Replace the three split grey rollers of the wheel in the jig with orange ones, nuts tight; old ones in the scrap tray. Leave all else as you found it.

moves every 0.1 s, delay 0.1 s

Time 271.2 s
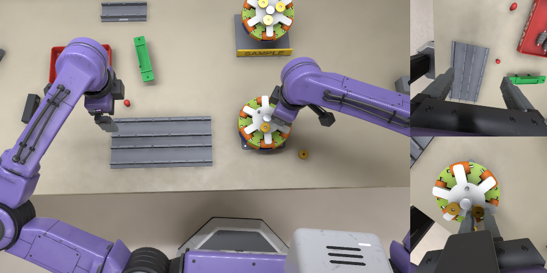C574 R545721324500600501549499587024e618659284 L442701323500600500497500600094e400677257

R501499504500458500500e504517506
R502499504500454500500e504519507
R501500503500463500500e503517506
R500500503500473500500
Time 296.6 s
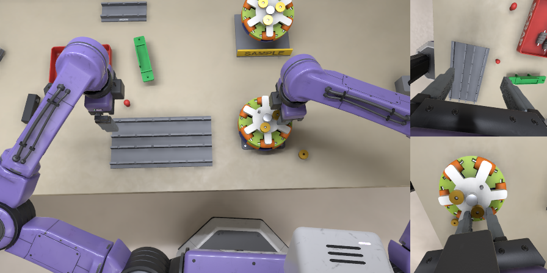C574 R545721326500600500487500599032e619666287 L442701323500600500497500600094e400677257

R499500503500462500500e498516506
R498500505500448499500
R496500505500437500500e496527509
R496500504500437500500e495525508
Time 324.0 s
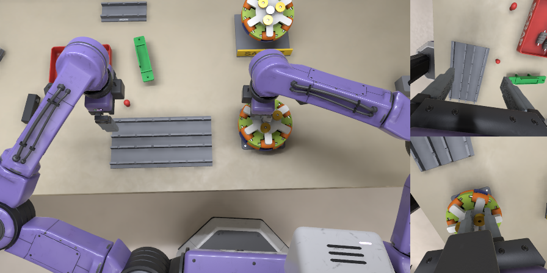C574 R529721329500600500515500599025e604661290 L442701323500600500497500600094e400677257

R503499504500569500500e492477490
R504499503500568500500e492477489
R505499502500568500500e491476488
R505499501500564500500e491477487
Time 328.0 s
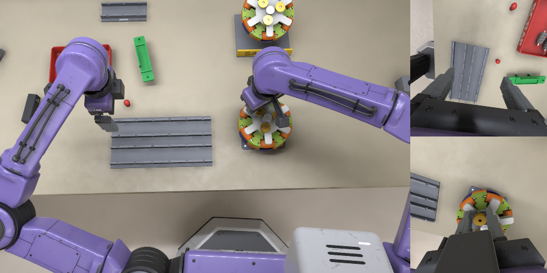C574 R530721330500600500574500567032e602656288 L442701323500600500497500600094e400677257

R498501495500432499500e507526510
R499500495500436500500e507525509
R500500497500455500500e504517506
R500500499500481500489
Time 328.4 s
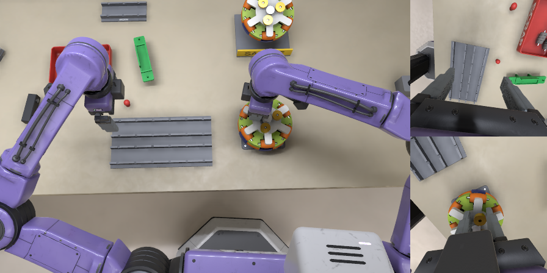C574 R529721328500600500511500599032e604662291 L442701323500600500497500600094e400677257

R500500501500517500500
R500500503500545500500e495483494
R501500504500562500500
R502500504500567500500e492477491
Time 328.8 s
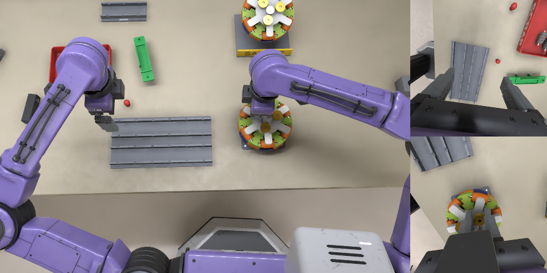C574 R529721329500600500525500597024e603660290 L442701323500600500497500600094e400677257

R503500504500568500500e492477490
R504500503500568500500e492477490
R504500503500568500500e491476488
R505500502500565500500e491477488
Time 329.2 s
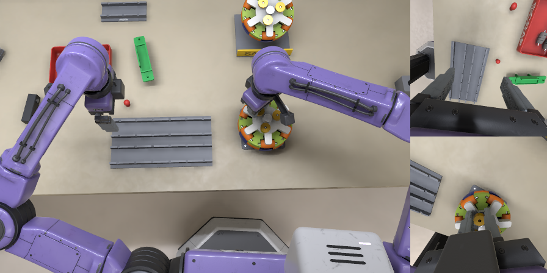C574 R530721330500600500583500556024e601653287 L442701323500600500497500600094e400677257

R504500501500545500500
R502500501500521500514
R500500500500499500508
R499500500500486500500
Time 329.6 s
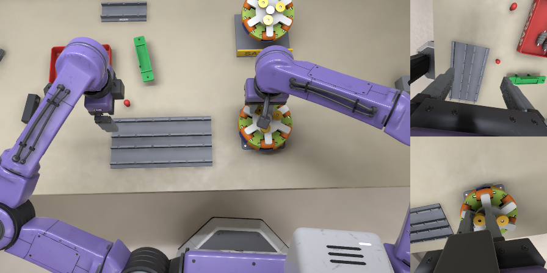C574 R531721330500600500600500499039e599647284 L442701323500600500497500600094e400677257

R499499500501479500500
R498500500500477500500
R498500500500477500500e503510505
R498500499500475499500
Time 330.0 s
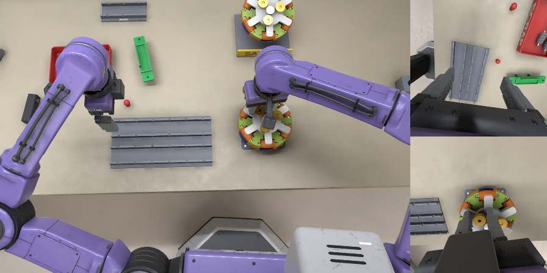C574 R531721330500600500597500523032e600650285 L442701323500600500497500600094e400677257

R498500498500462500500e506515508
R497500497500447500500
R497500496500437500500e509524511
R497500496501433500500e508525511
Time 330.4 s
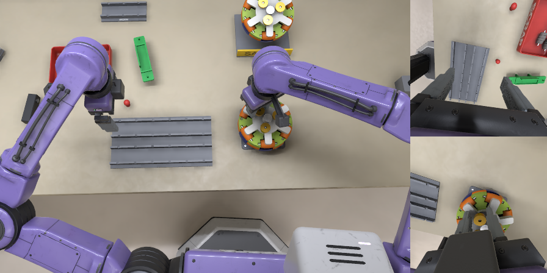C574 R530721330500600500580500560032e601654287 L442701323500600500497500600094e400677257

R498500495500432500500e508526510
R499500496500436500500e506523509
R500501497500455500500e503516506
hold
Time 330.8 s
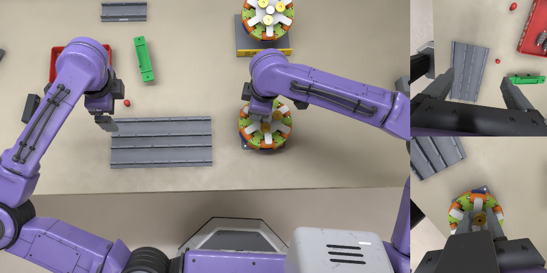C574 R529721328500600500511500599032e604662291 L442701323500600500497500600094e400677257

R500500499
hold
hold
R500500502500523500488e497492498
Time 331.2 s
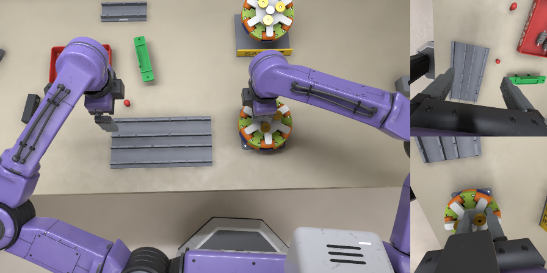C574 R529721328500600500491500600032e605664291 L442701323500600500497500600094e400677257

R501500504500546500500
R501500504500564500500e493478492
R502500504500568500500e492477491
R503500504500568500500e492477490
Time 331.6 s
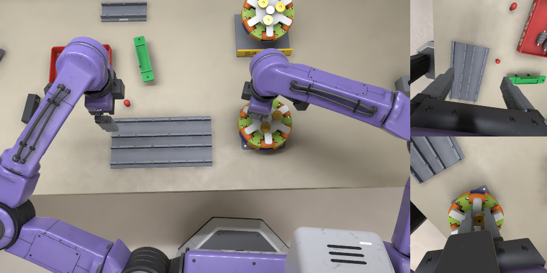C574 R529721329500600500535500594024e603660290 L442701323500600500497500600094e400677257

R504500503500568500500e491476489
R505500502500568500500e490476488
R505500502500564500500e490477488
R504499501500545500500e493484491
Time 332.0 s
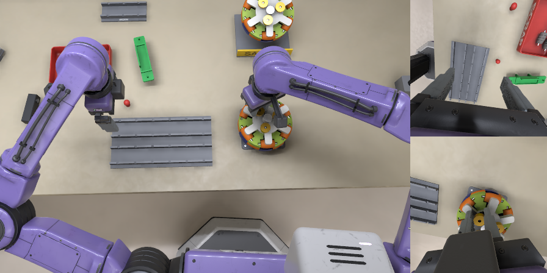C574 R530721330500600500593500537024e600651286 L442701323500600500497500600094e400677257

R502499500500519500514
R499499500500483500508
R497500500500458499500e505515509
R496500499500454499500
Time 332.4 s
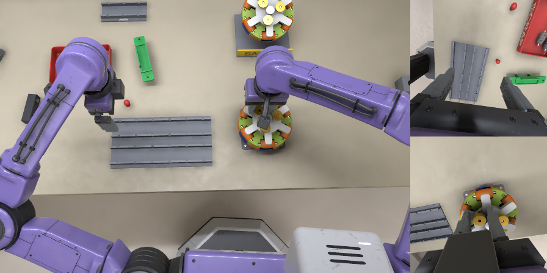C574 R531721330500600500600500506032e599648284 L442701323500600500497500600094e400677257

R497500499500463500500
R498500499500473500500
R499500499500477500500
R499500499500478500500e504509504
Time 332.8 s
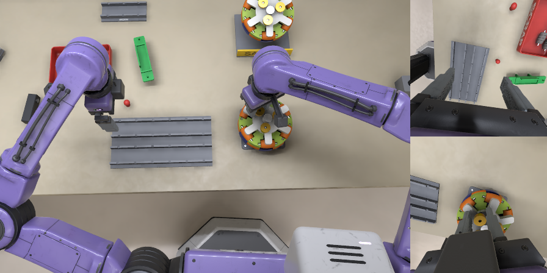C574 R530721330500600500583500555032e601653287 L442701323500600500497500600094e400677257

R499500499500475500500
R498501497500462500500e506516507
R498500496500447500500
R498500495500437500500e508524509
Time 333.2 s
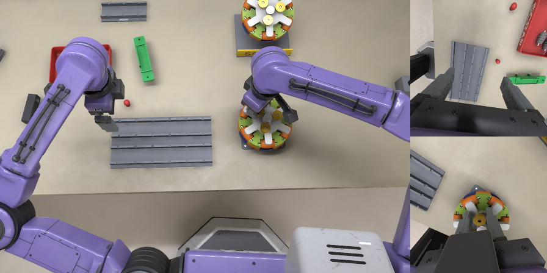C574 R529721330500600500564500577032e602656288 L442701323500600500497500600094e400677257

R499500496500437500500e507524508
R500500497500455500500
R500500498501481500489
R500500501501517500500
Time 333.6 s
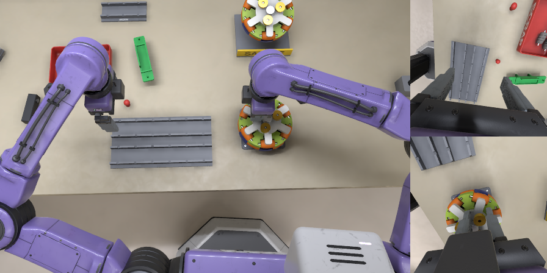C574 R529721328500600500494500600032e605664291 L442701323500600500497500600094e400677257

R501500503500545500500e495484495
R501500504500562500500
R502500504500567500500e492477491
R503500504500568500500e492477490
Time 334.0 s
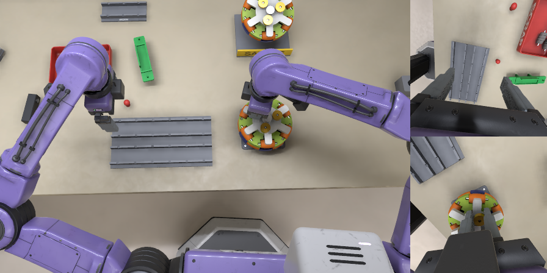C574 R529721329500600500534500594024e603660290 L442701323500600500497500600094e400677257

R504500503500568500500e492478490
R505500502500568500500e491476488
R505500501500565500500e491477488
R504500501500545500500
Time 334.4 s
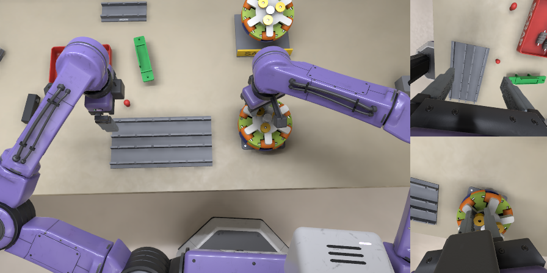C574 R530721330500600500593500537024e600652286 L442701323500600500497500600094e400677257

R502500500500521500508
R500500500500499500500
R499499500500486500500
R499499500500479500500
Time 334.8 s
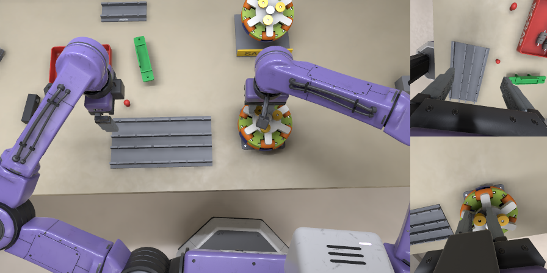C574 R531721330500600500600500500032e599648284 L442701323500600500497500600094e400677257

R499500500500477500500
R498500500500477500500
R498500499500475500500e504511506
R497500498500462500500
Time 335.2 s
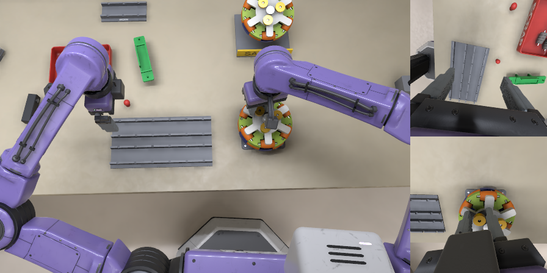C574 R531721330500600500595500530032e600651286 L442701323500600500497500600094e400677257

R497500497500447500500e508521510
R497500496500436500500
R497500496500433500500e508526511
R498501495500432499500e507525510
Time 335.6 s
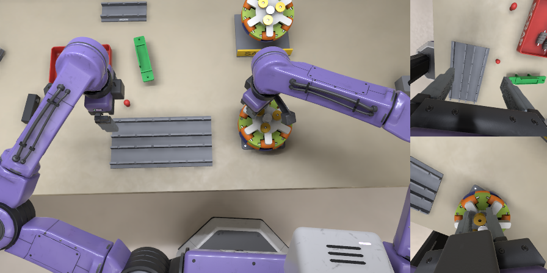C574 R530721330500600500567500575032e602656288 L442701323500600500497500600094e400677257

R499501496500436500500e506524509
R499500497500455500500e504516505
R500500499500482500489
R500500501501517500500
